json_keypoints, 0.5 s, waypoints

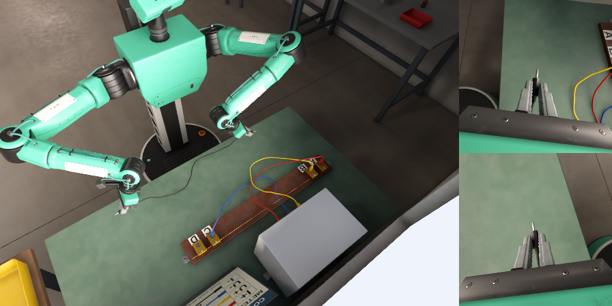R 492 -439 84, 2 -45 -89, -99 11 -7, 12. L 465 168 89, 12 63 -77, 98 -17 1, 12. Base. Camera 1062 -358 1088, -46 32 -83, 56 83 1
{"right": {"points": [490.4, -384.7, 191.1, 508.0, -440.3, 85.1, 476.6, -436.9, 82.8]}, "left": {"points": [450.4, 92.9, 181.5, 480.2, 165.4, 89.2, 449.0, 170.9, 88.9]}, "base": [0.0, 0.0, 0.000]}

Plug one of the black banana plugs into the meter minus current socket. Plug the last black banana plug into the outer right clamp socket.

{"right": {"points": [562.0, -378.0, 268.1, 588.5, -384.5, 150.8, 569.4, -378.2, 147.9]}, "left": {"points": [525.1, 28.4, 232.6, 581.1, 82.3, 140.6, 565.4, 94.6, 140.4]}}
